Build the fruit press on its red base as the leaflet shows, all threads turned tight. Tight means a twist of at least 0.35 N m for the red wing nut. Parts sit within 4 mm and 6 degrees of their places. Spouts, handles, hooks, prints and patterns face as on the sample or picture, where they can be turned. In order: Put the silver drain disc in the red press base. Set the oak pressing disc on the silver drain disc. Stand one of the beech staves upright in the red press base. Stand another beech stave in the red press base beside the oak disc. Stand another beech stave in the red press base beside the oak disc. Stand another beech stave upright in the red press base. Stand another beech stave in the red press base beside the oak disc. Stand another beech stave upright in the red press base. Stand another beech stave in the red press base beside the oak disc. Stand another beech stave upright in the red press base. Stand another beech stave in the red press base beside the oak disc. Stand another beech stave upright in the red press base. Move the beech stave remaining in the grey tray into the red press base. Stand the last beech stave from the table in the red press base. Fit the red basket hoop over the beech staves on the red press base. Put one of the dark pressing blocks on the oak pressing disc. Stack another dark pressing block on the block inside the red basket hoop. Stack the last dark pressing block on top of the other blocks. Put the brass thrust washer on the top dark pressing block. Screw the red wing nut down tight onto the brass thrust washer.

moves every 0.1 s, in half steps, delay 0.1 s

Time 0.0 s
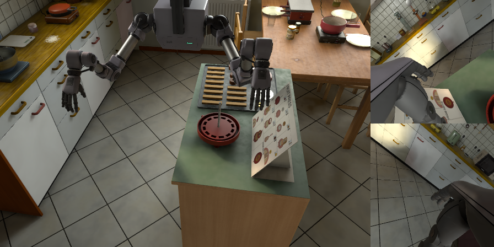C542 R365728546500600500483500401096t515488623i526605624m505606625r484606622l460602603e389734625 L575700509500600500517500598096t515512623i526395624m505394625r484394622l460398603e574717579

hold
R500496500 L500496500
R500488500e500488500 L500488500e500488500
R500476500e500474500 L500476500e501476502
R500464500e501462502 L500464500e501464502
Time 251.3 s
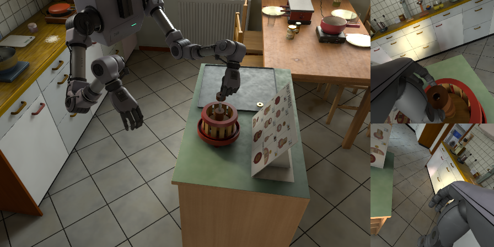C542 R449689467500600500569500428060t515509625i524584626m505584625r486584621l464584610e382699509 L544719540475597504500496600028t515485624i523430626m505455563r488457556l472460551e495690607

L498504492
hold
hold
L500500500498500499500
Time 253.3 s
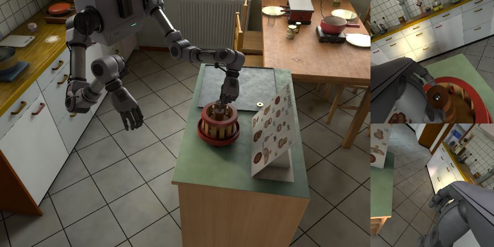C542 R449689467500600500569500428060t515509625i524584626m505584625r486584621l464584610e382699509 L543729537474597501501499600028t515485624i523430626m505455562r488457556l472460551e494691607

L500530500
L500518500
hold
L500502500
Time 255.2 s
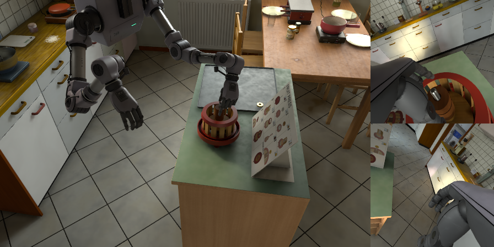C542 R449689467500600500569500428060t515509625i524584626m505584625r486584621l464584610e382699509 L543732537475597501501499600065t515509624i525402627m505456574r489460566l473462559e493692608

L512444539501482498500t500490498i499507497
L523460576502474497500t500489493i499508493
L532484607502470497500t500489488i499510489
L535504618502468497500t500490486i499510486
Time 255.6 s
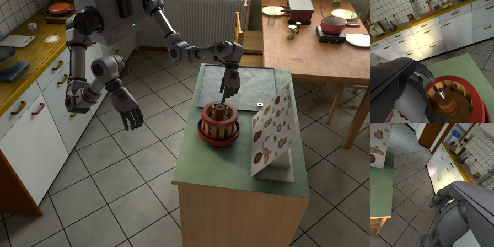C542 R449689467500600500569500428060t515509625i524584626m505584625r486584621l464584610e382699509 L546721546477597498488499599045t515495622i524413623m505456574r489460566l473462559e492697611

L536520616502468497500t500494495i500503498
L536528616503468495500t500496500i500504499m500500499r500500499l500500499
L535532614503468495500t500499497i500501497m500500501r500501500l500500501
L535536614502468497500t500500499i500501499m500501500l500500501
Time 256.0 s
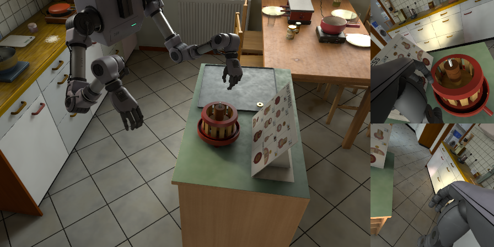C542 R449689467500600500569500428060t515509625i524584626m505584625r486584621l464584610e382699509 L554723570481598494465499594031t515485612i524421615m505456574r489460566l473462559e492709630

L534538613502468497500t500497499i500502500m500500498r500500499l500500499
L534540613505468496500t500500498i500500498m500500499r500500501l500500499
L531542609505468496500t500499499i500501498r500499500
L532544612505468496500t500497499i500503498m500500499r500500499l500500499
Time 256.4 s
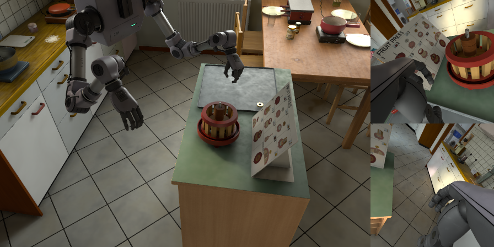C542 R449689467500600500569500428060t515509625i524584626m505584625r486584621l464584610e382699509 L561731594486599492444498583028t515483611i523424613m505457573r489460565l473462559e491715654

L531542609505468496500t500500499i500500499m500500501r500500501l500500501
L531544609505466496500t500499499i500501499r500501500
L529544612505466496500t500501499r500500501
L527544611504468498500t500501500i500499500
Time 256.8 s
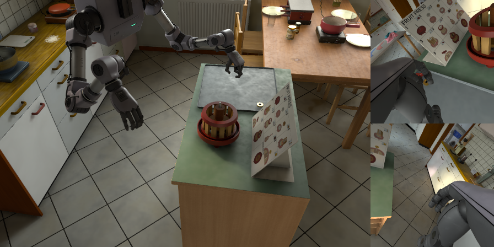C542 R449689467500600500569500428060t515509625i524584626m505584625r486584621l464584610e382699509 L568740618490599493425497567026t516482609i523425610m505457574r489460566l473463559e489714679

L528542610504468498500
L528540607505468496500t500501500
L526532594505472496500
L521522575504480498500
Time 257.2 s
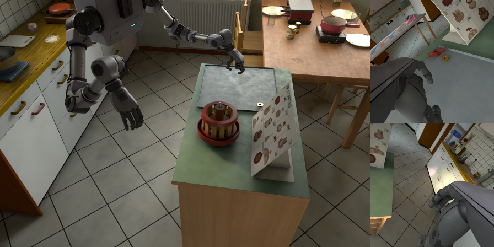C542 R449689467500600500569500428060t515509625i524584626m505584625r486584621l464584610e382699509 L574749641494600494412497547028t515483609i524424610m505457574r489460566l473462560e487708698

L513512545503488499500
L505506519
L501500503500498500500
hold
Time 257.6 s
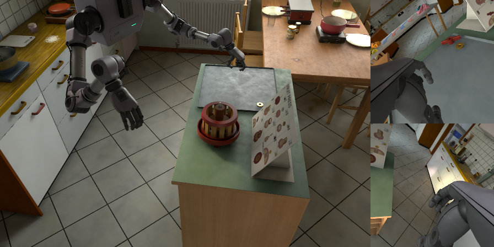C542 R449689467500600500569500428060t515509625i524584626m505584625r486584621l464584610e382699509 L577752652495600495407497538028t515483608i524424610m505457574r489460566l473462560e486704705

hold
B500501497
B498503488
B496505476
